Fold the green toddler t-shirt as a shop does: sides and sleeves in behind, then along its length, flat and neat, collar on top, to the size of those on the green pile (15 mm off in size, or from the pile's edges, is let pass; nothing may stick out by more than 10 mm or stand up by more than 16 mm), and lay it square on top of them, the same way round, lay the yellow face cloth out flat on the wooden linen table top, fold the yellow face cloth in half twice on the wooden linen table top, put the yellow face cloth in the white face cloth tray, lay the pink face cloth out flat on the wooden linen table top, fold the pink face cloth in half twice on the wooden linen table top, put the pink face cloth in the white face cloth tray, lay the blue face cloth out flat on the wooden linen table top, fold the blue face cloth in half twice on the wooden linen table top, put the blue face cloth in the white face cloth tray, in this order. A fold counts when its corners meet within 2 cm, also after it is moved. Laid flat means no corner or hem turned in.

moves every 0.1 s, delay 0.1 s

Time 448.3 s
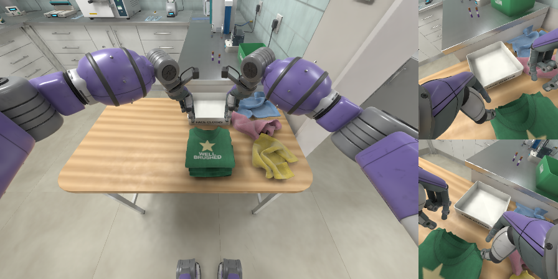C551 R512594353478592466498534594007t515531624i516562625m506544574r490540566e575552292 L478594353523591467502466406007t515469624i516438625m506456574r490460566e410537295 E500552

R499502487507500500500t501506499i501493498m500500498r500501498 L500503488507500500500t501495499i501506498m500500498r500500498
R499502486508500500500t500499500i499500500m501500500r500500501 L500503487508500500500t500501500i499500500m500500501r500500501e487499493
R499504485507500500500t500502500i500497500m500500499r500500499 L501504486507500500500t500497499i500503499m499500500r500500499
R499504485507500500500t499498501i499503501m500500501r500500501 L501504487507500500500t499501501i499497501m500500501r500500501
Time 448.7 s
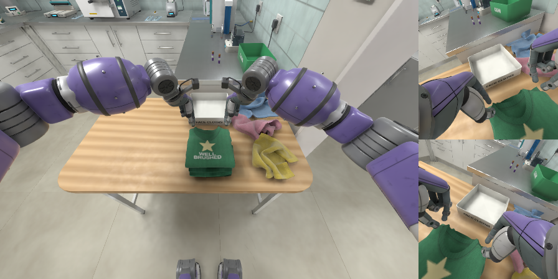C551 R511594349478594475498525597003t515533623i516559624m507544573r490540566e580554289 L478595349523594476502475403004t515467623i516441624m506456574r490460565e406538293 E500552

R498505485507499500500t500501500i500499500 L501505486508500500500t500499500i500501500
R499504485507499501500t500506498i501494498m500500499r500500499 L500506486508500500500t501494499i501505499m500500498r500500499
R498505484507500501500t500500501i500501500m500500501r500500501 L500506485507500500500t500499500i500499500m500500501r500500501
R499507483507500500500t500504499i500497499m500500499r500500499e512505488 L500507485506500500500t500495499i500503499m500500499r500500499
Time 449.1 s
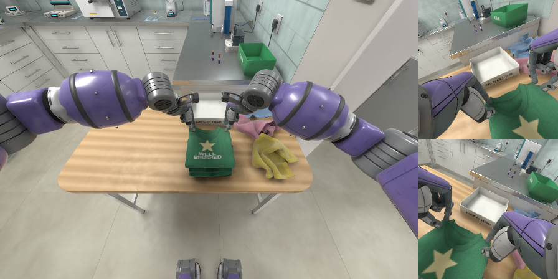C551 R511596343477596485498515599000t515536623i516556624m506544573r490540565e584557285 L478598344523596486502485401000t516464623i516443624m506456573r490460565e402539290 E500552

R499510484506500500500t501508498i501493498m500500497r500500497e510505489 L501508486506500500500t499503501i499496501m500500501r500500501
R500511489505500500500t500498501i500503501m500500501r500500501 L501511490505500500500t500499500i500501500
R500511495503500500500t500500501i500502501m500500501r500500501 L500511494504500500500t501494498i501506498m500500498r500500498
R500512498502500500500t499494502i499507502m500500502r500500502 L499511498t501490497i501509497m500500497r500500497
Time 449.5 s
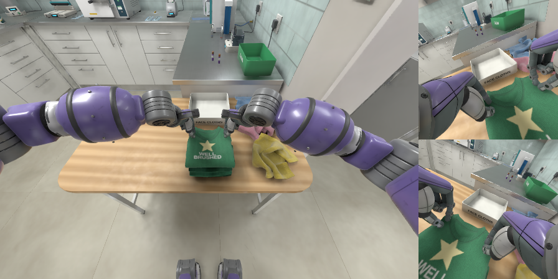C551 R511600338478597493498507600000t515537623i516556624m506543573r490540565e588560280 L479601339523597494502493400000t515464623i516442624m506456574r490460566e399542287 E500552

R500511500i499503501 L499511500t499504501i499496501m500500501r500500501
R500507502 L500507502i499493503
R500503503 L501503503t499507502
R500500503 L500500504t500504501
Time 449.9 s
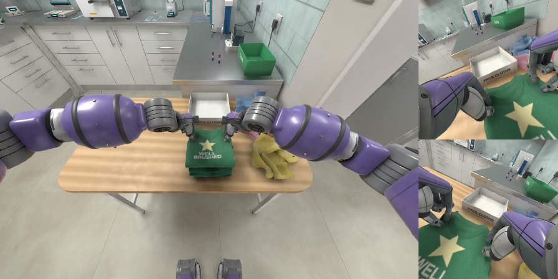C551 R510604338477597494498505600003t515534624i516559625m506544574r490540566e588562279 L478605339523597495502494400001t515465624i516441625m506456574r490460566e399545286 E500552

R500500504i500501500 L500500504t500503501
R500500504 L500500504t500503501i499499500
R500500504 L500500503i499498500
R500500504 L500500503e502496503
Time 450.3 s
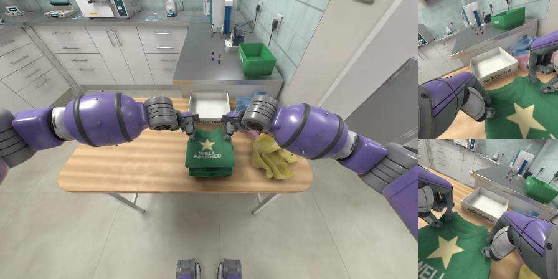C551 R511604339477597494498506600003t515533624i516560625m506544574r490540566e588562279 L478605341523597495502494400004t515468625i516441625m506456574r490460566e399545287 E500552

R500500504 L500500503
L500501503
hold
Lt501499500
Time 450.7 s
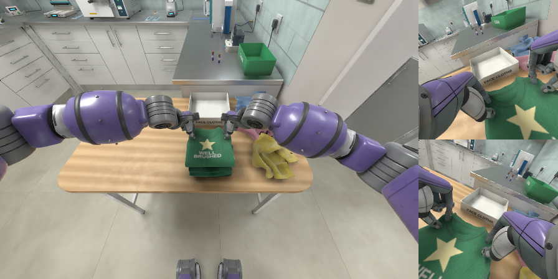C551 R511603340477597494498506600003t515533625i516560625m506544574r490540566e587562280 L478604342523597495502494400006t515468625i515440625m506456574r490460566e400543287 E500552

R500500500
hold
L500500500t500499499
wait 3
R500500500505500500500 L500500499505500501500
R500500499510500500500 L500500498510500501500
R500500498512500500500 L501500497512500501500t500498499i501503499r500500499
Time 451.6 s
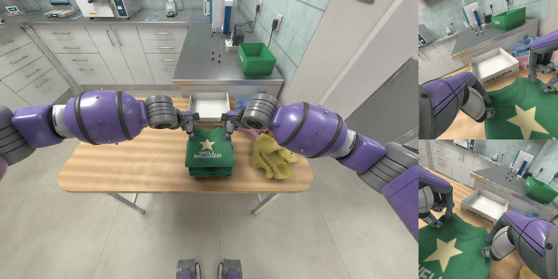C551 R510603341477597498498501600003t515533625i516560625m506544574r490540566e588563278 L478604342523597499502499400004t516467624i515439625m506456574r490460566e399545286 E500552

R500499499512500501500 L500500498512499501500t500494499i501508498m500500497r500500497
R500501500512500501500 L500500499512499500500t500493498i501508497
R500501500512500500500 L500501499512500500500t500493498i501507498m500500497r500500497
R500501501e502502495 L500500501508500500500t500496499i500503499m500500497r500500497
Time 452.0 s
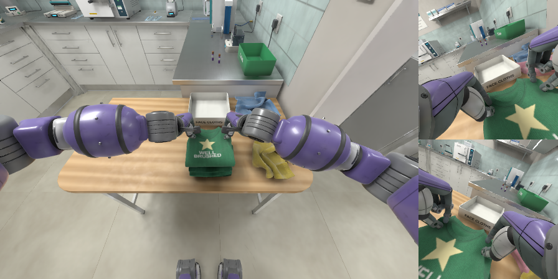C551 R510603341477596513498486599003t515533625i516560625m506544574r490540566e590565275 L478604342522597514503514401000t516462623i517446624m506456572r490460564e398548285 E500552

R500501503503500500500e501498500 L500500503t499506502i498492503m500500502r500500503
R501500506 L501500505t499507502m500500502
R501502506 L501502505i499493502
R500500505 L500500505i500498500m500500502
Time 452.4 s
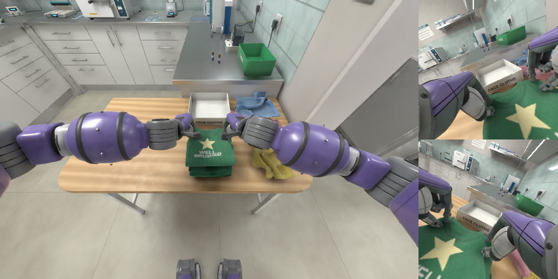C551 R511604342477595520498479598004t515533625i516560625m506544574r490540566e590565274 L478604343522595521503521402000t515464624i516442625m506456572r490460565e398550284 E500552

R499501505 L499500505
R500501505 L500500505
R500501505t501501499 L500501505
L500501504
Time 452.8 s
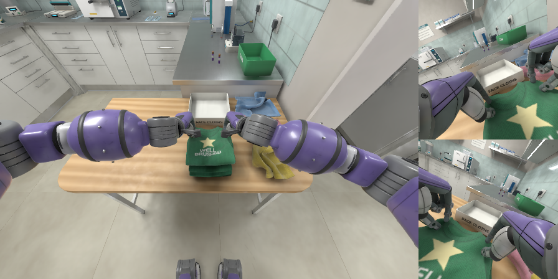C551 R511604344477595520498479598004t515533625i516560625m506544574r490540566e590566275 L478604345522595521503521402004t515467624i516440625m506456574r490460566e399549285 E500552

hold
hold
Rt500502500i500498500
Rt500506499i501494498m500500498r500500498 Lt501499500
Rt501510497i502490496m500500497r500500497
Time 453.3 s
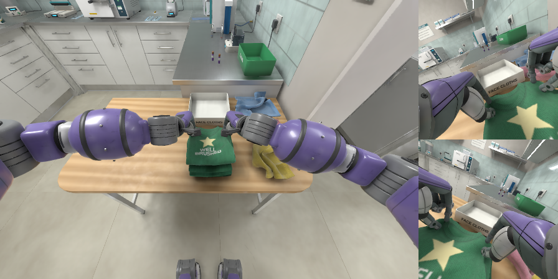C551 R511604345477595520498479598003t516534624i516560625m506544574r490540566e589565275 L478604346522595521503521402005t515468624i516440625m506456574r490460566e399549285 E500552

Rt500507498i501493498m500500497
Rt500503499i500498500m500500497r500500497
Ri500501501m500500497r500500497 Lt500499500
Rt500499501i500501501m500500497
